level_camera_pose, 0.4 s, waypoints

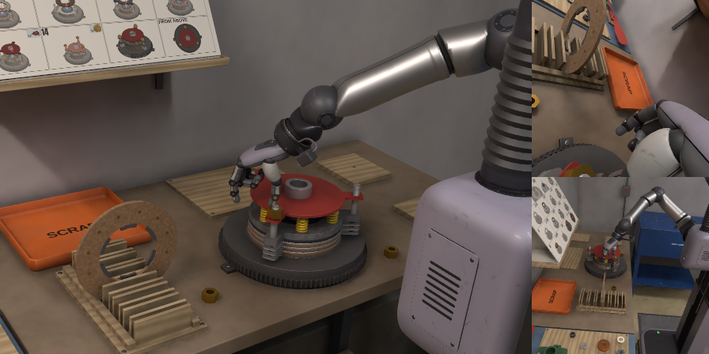R 21 539 1092, 0 100 1, -96 0 26, 31, tips 7 9 104, 12 68 106, 6 36 62, -8 34 56. Base. Camera 676, 3 41 91, 100 -8 0
R505635523500600501404500526031t500500500i500500500m500500500r500500500 B500500500

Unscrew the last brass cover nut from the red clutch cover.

R508635516500600501404499526027t509503501m500501499
